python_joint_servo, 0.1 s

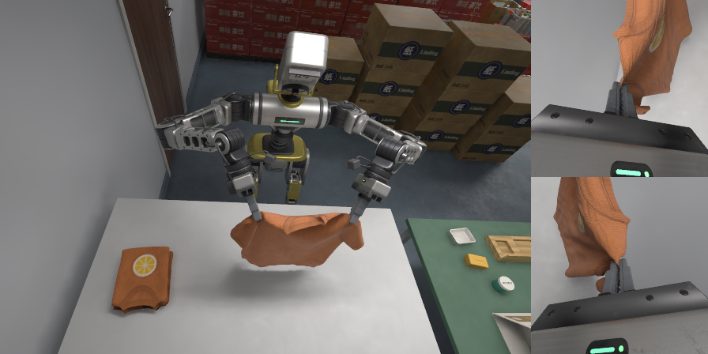R joints 101 42 -68 93 84 -75 -46, 567 -133 1258, 62 38 -69, 74 0 67, 4. L joints 100 41 -66 92 83 -77 -47, 567 132 1256, 61 -39 -69, -75 0 -66, 3. Torso joints 452. Base. Camera 935 -180 1892, -62 9 -78, 2 99 10
right.servo_j([1.770, 0.731, -1.189, 1.615, 1.458, -1.313, -0.801])
right.gripper.move(0.004)
left.servo_j([1.738, 0.717, -1.144, 1.605, 1.446, -1.339, -0.814])
left.gripper.move(0.003)
torso.move(0.452)
base.move(0.000, 0.000, 0.000)

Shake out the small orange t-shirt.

right.servo_j([1.743, 0.696, -1.198, 1.534, 1.406, -1.253, -0.857])
right.gripper.move(0.005)
left.servo_j([1.722, 0.682, -1.166, 1.530, 1.393, -1.277, -0.866])
left.gripper.move(0.005)
